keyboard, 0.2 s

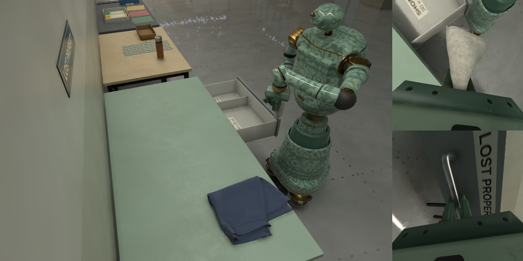R 431 1085 1649, -88 37 -28, -36 -93 -11, 12. L 392 791 1155, 5 99 9, 90 0 -44, 13. Base. Camera 1791, -2 63 78, 100 3 0

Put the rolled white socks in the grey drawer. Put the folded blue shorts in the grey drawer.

R> d5 w1 x12 L> x4
